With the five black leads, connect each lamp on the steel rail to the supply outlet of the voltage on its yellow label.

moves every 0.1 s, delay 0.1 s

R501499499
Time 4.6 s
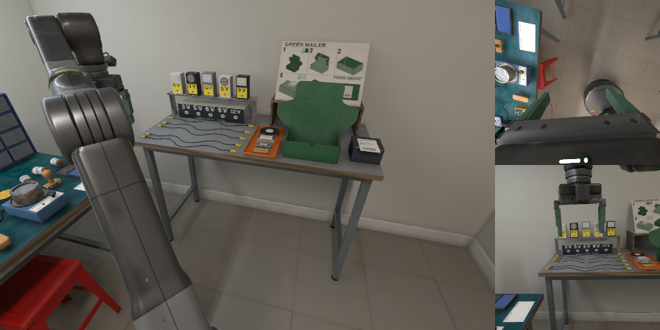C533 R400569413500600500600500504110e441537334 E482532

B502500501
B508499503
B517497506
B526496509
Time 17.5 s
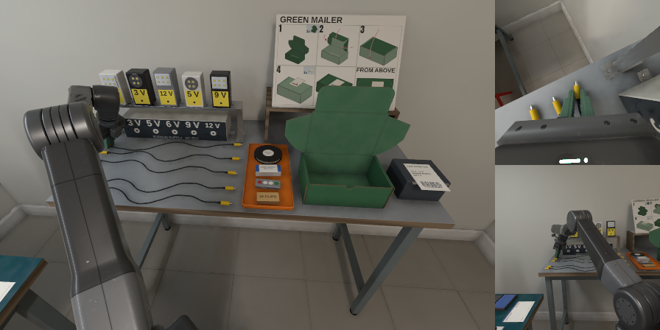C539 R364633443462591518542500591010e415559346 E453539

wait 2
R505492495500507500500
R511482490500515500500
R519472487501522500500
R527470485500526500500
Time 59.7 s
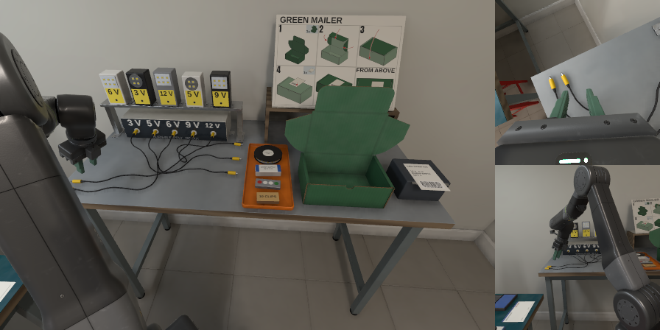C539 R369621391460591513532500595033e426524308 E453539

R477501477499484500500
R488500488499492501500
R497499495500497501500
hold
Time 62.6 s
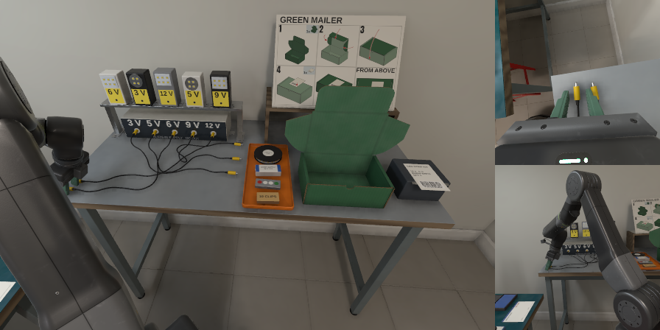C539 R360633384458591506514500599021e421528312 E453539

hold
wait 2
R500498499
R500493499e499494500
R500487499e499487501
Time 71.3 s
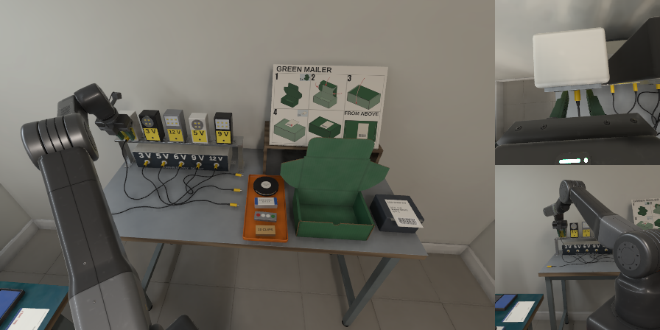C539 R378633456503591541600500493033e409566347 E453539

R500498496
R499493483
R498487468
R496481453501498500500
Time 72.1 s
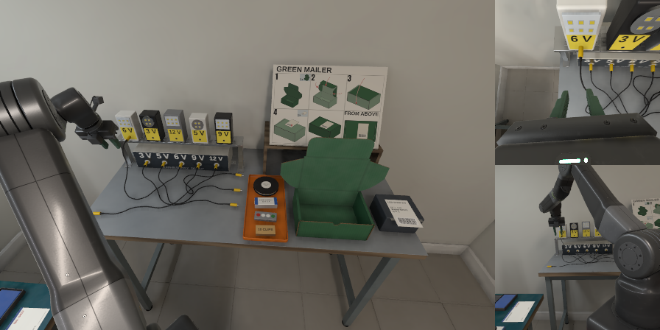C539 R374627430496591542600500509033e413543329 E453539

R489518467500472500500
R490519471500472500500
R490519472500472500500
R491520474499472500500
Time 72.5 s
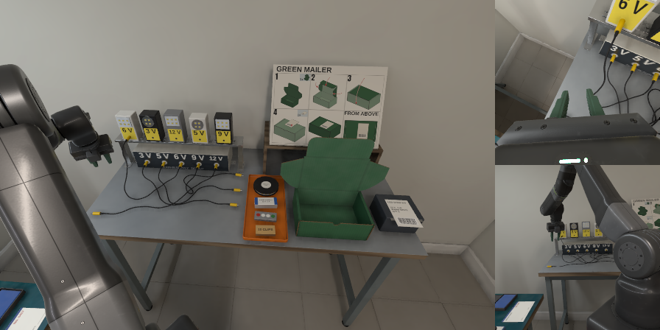C539 R370635416480591537587500549033e416536322 E453539

R491521474499472500500
R492522475500472500500
R492522475500471500500
R493524476500471500500
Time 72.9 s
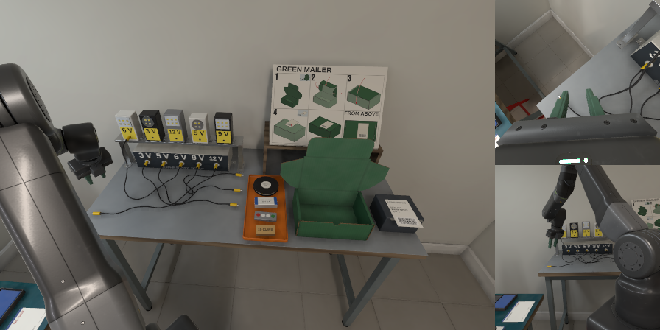C539 R366645405466591526560500580033e416536322 E453539

R494525478500472500500
R495526479499472500500
R495525480500472500500
R496521484500477500500
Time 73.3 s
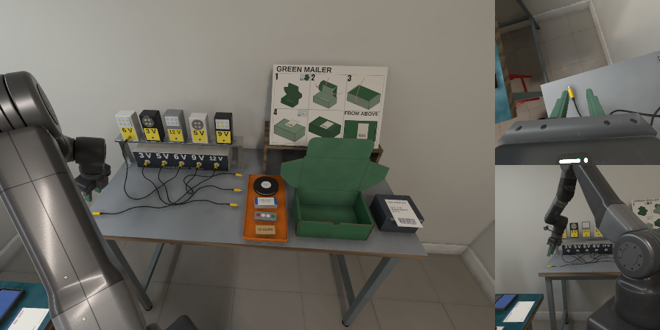C539 R363656396459591509521500598033e415540326 E453539

R497515488500484500500
R499508493500492500500
R500501497500497500500
hold
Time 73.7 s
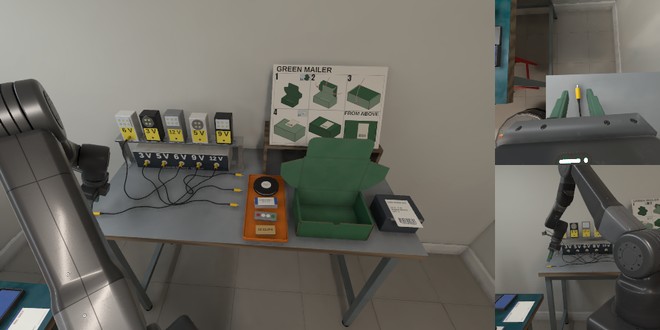C539 R362662392458591501501500600033e413544329 E453539

hold
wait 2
R501508500
R501516500
R501520499
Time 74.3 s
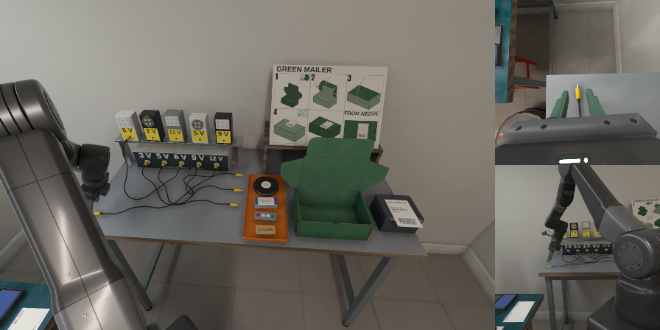C539 R362663392458591500501500600033e413544330 E453539

R501518499
R501514499
R500510499
R500505499
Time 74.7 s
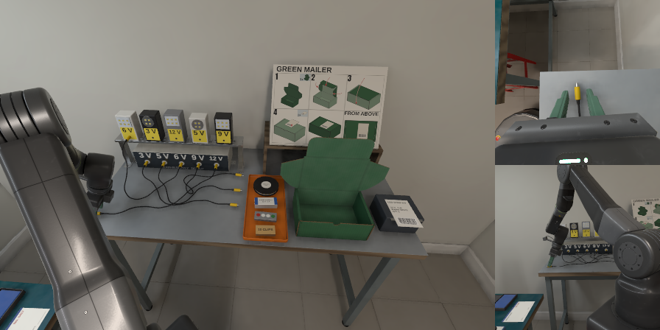C539 R362671392458591500501500600033e411549333 E453539

R500503499
hold
hold
R501499499500500501466
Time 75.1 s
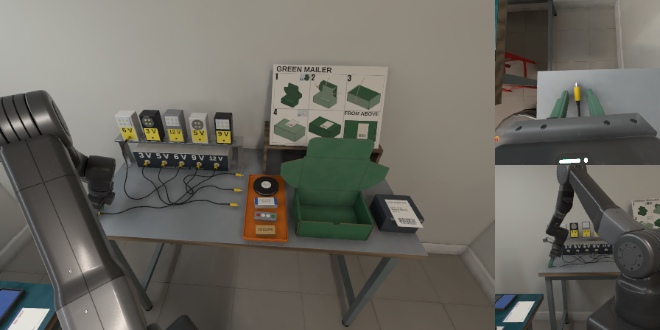C539 R362673392458591500501500600033e410550334 E453539

hold
R500500499500500500500
hold
R500499499
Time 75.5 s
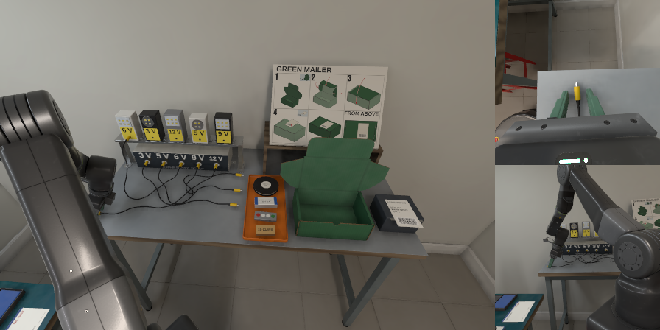C539 R362673392458591500501500600030e410550334 E453539

hold
hold
hold
R504486504500507500500
R509472508500515500500
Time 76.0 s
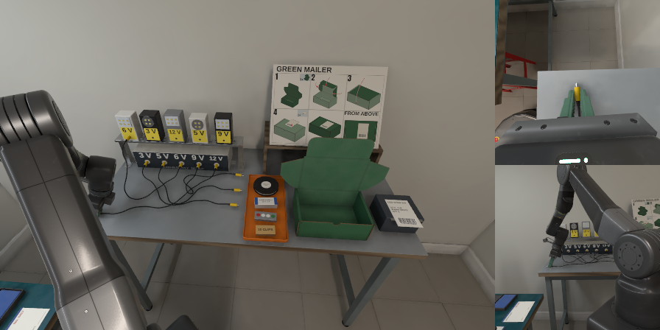C539 R362673392458591500501500600010e410550334 E453539

R515460512500521500500
R518456515500525500500
R523456518500527500500
R529461519500528499500
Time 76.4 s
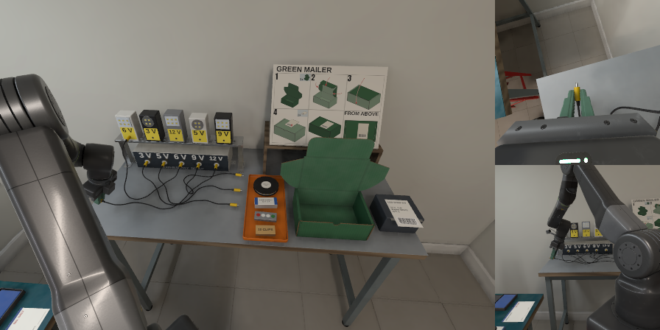C539 R367658397459591512530501595010e416540327 E453539

R535467522501528499500
R539472524501528500500
R543475525500528500500
R546477525500528500500
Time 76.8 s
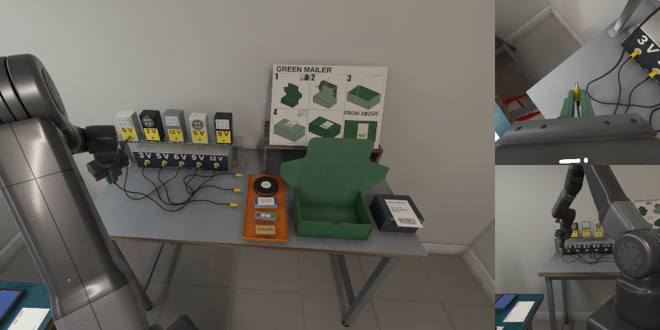C539 R382643407468591528566500575010e424532321 E453539

R546479526500527499500
R546483527500527499500
R545487530500528500500
R545492532501528500500
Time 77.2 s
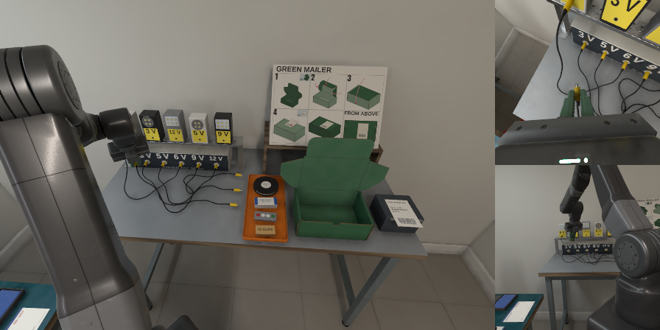C539 R402635419482591538591500542010e431530322 E453539

R544497536501527499500
R541500539500525499500
R530501536500518500500
R517501531501510500500
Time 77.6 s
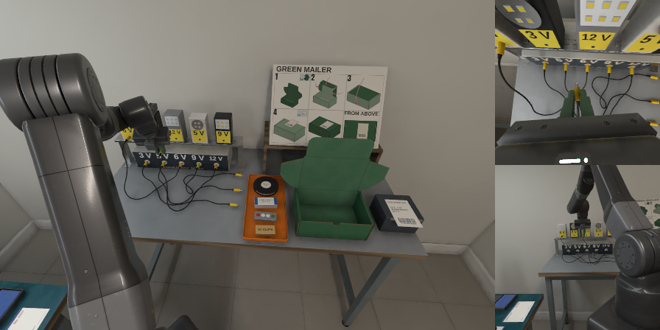C539 R420633435499591541600500503010e434535330 E453539

R507499523501505500500
R503499515
R501499507
hold
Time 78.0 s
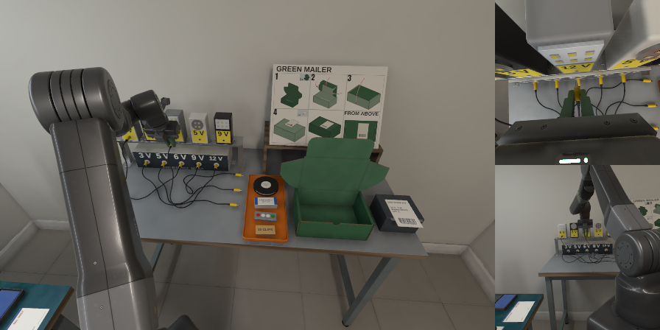C539 R425634445503591542600500493010e434541338 E453539

R500499499
hold
hold
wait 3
R501499504
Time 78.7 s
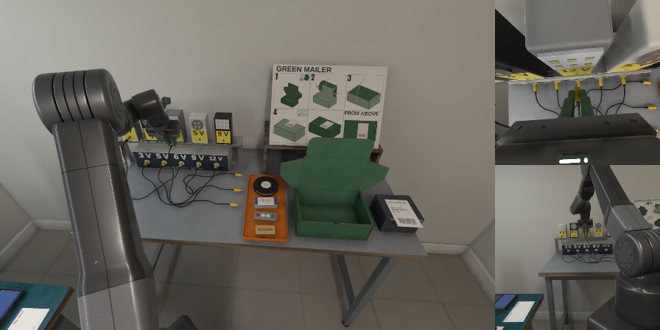C539 R425634446503591542600500493010e434542338 E453539

R502499509
R502499511
R501498510
R501498510500500499500
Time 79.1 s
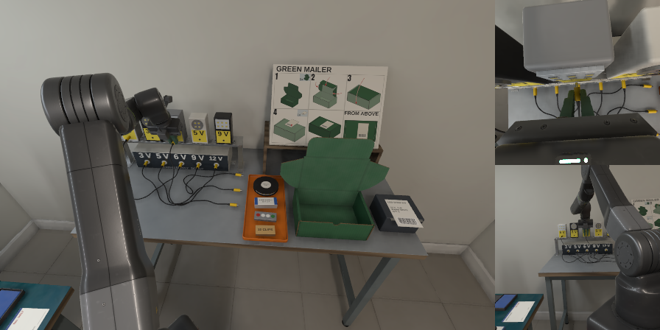C539 R426634450503591542600500493010e434544341 E453539

R501498510
R500498508
R500498506
hold
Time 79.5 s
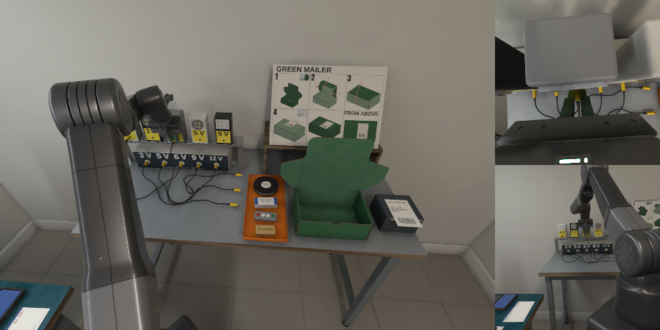C539 R426634453504591540600499493010e434547344 E453539

hold
R500498501
R500499499501500501524
hold
hold
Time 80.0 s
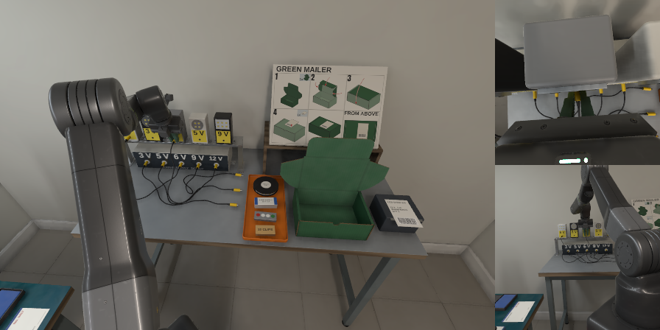C539 R426634453503591541600500493010e434547343 E453539

hold
R500497496
R499493484
R498488470501500500500
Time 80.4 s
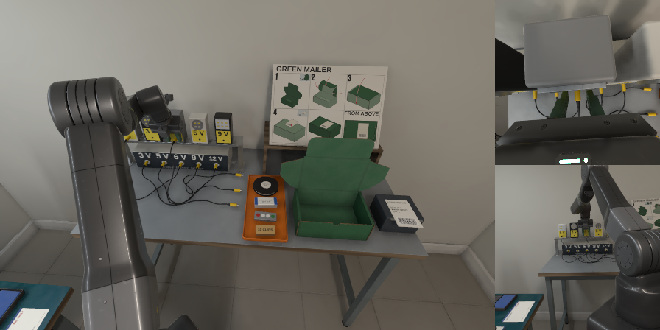C539 R426633452503591541600500493034e434547343 E453539

R499481456501501500500
R502481449501503499500
R514490451500512500500
R526501459500520500500
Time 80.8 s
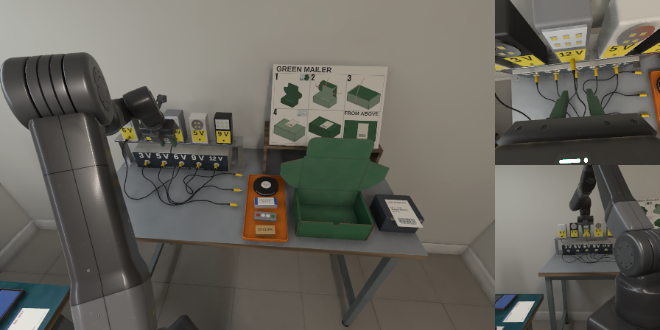C539 R427627434505590542599500489034e436534329 E453539

R534509471500524500500
R536513480500526500500
R537516484499527500500
R537516485499527500500
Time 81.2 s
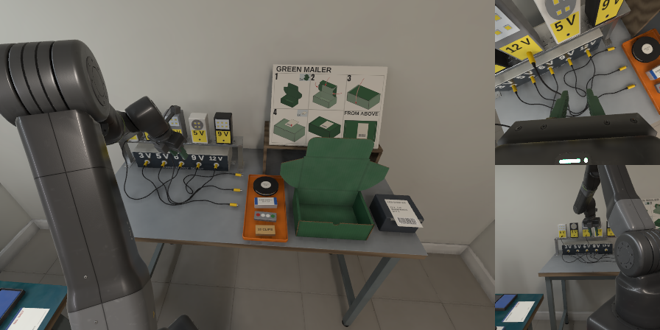C539 R441631422519591538589500454034e439529323 E453539

R536516485500526499500
R536517484500526499500
R535518484500526500500
R534518484500527500500
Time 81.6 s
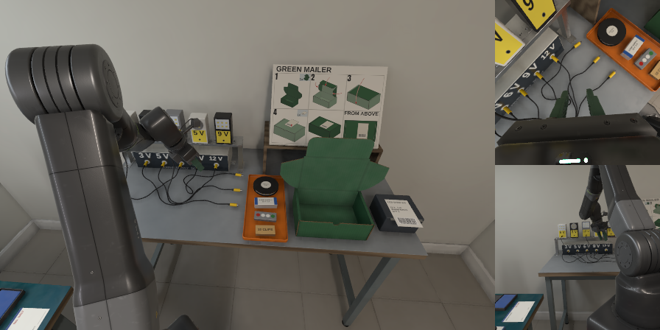C539 R457639416533591527564500423034e442530326 E453539

R532520485500527500500
R531521485500526500500
R530522485500526499500
R530523485500526499500
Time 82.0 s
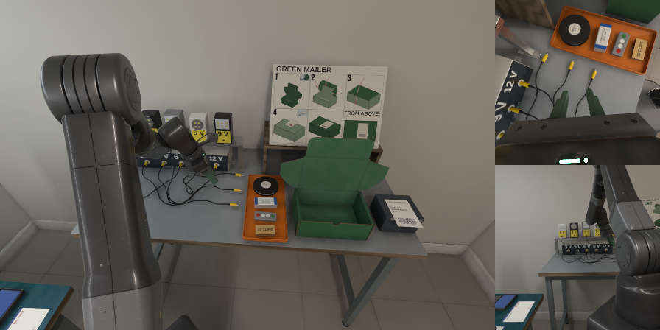C539 R471648410540591512528500404034e445535333 E453539

R528525486500526500500
R526525487500525500500
R520521489500521500500
R514515492500515500500
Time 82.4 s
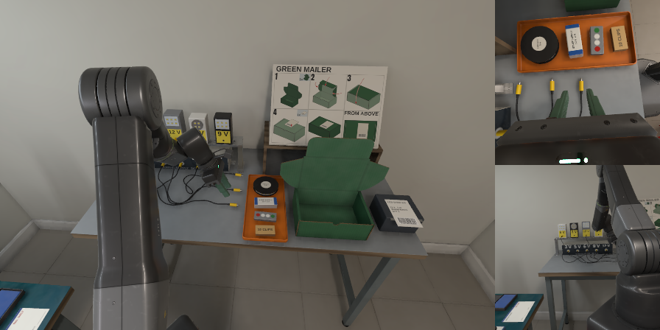C539 R483659404542591495490499400034e450541341 E453539

R507507495500508500500
hold
hold
hold
hold
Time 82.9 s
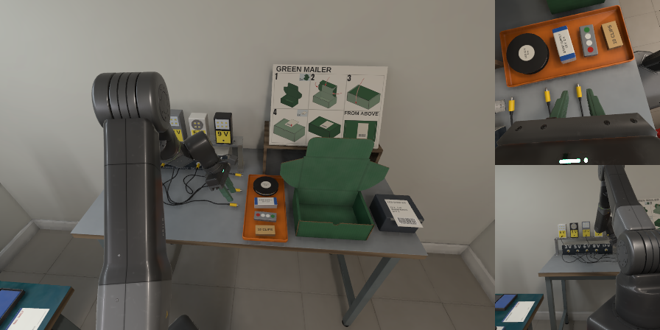C539 R485662403541591491480499402034e452544344 E453539

R500508498501498500500
R501516497
R501519497500498500500
R501517498500497500500
R501514498
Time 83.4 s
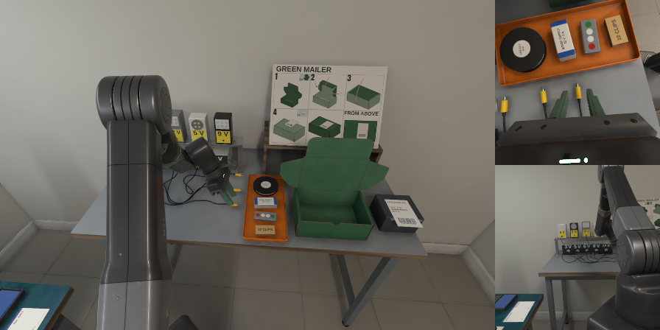C539 R486668403541591492483500402034e452547346 E453539

R500510498
R500505499
R500503499
hold
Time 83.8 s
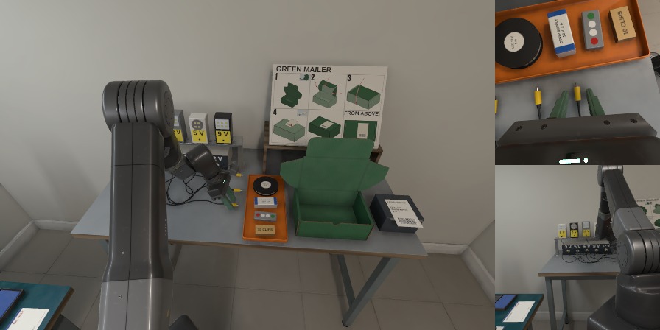C539 R486673402542591493484500401034e452549348 E453539

hold
R500499499500500499466
hold
hold
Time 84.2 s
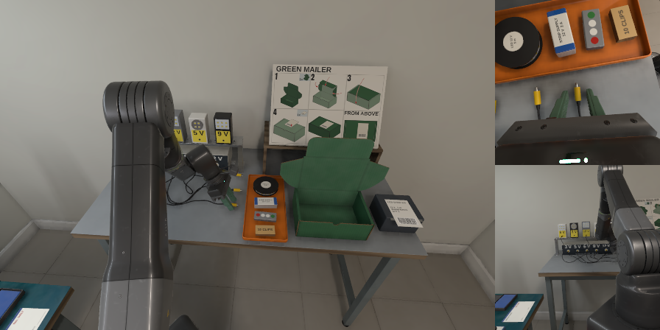C539 R486673402542590493484500401034e451550349 E453539

hold
hold
hold
hold
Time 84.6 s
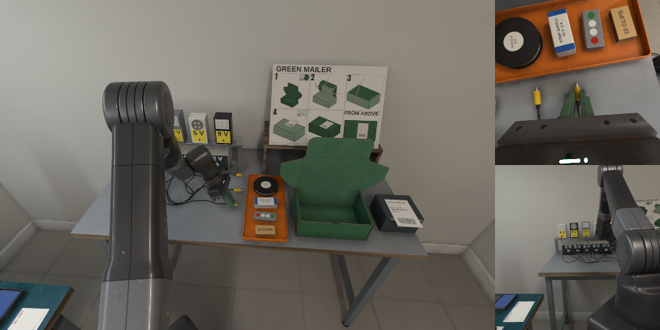C539 R486673402542590493484500401010e451550349 E453539

hold
R495487502500494501500
R489473505500488501500
R483461508501483500500
R478457510501479500500
R471458511500476500500
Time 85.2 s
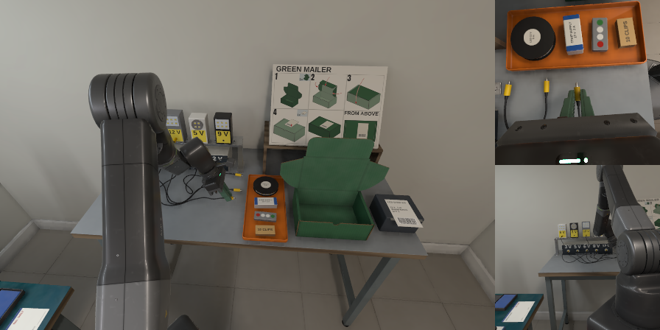C539 R482664405542591500500500400010e449543343 E453539

R463462512500475500500
R455468512500474500500
R449475511500474500500
R444480510500474501500
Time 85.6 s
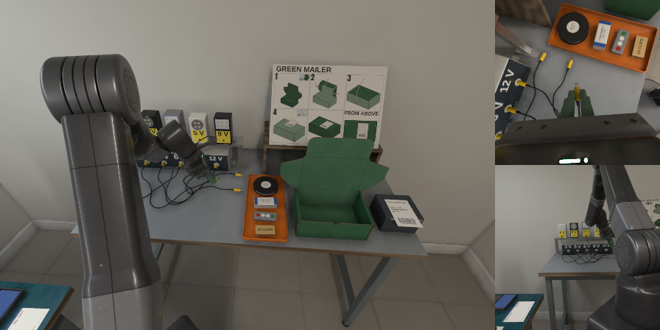C539 R466647410539591516537500407010e443534332 E453539

R442481510500475501500
R442482509500475500500
R442483509500474500500
R443484512500474501500
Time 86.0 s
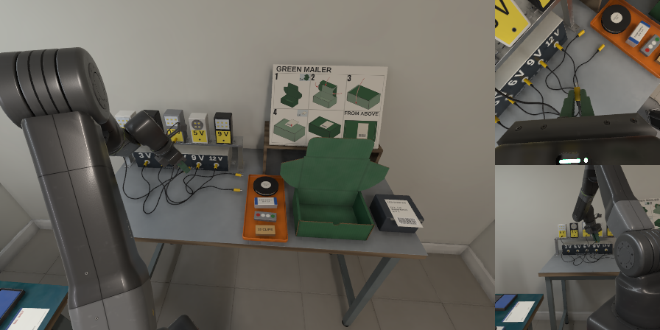C539 R441639415531591529569500428010e435531326 E453539

R444485516500474501500
R447490523500474501500
R450494530500474501500
R457498539500475501500
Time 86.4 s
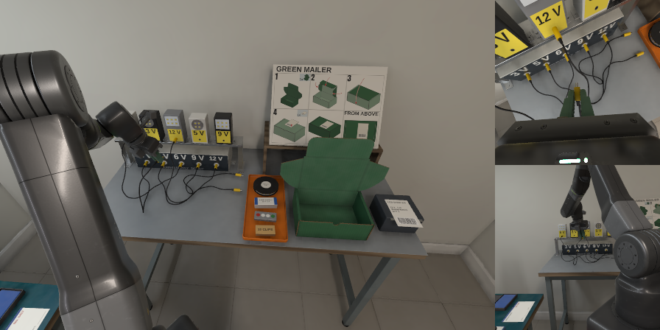C539 R417634423517591538592500460010e428533325 E453539

R465500544500478500500
R479501540500486500500
R490500531501493501500
R497498522501497501500
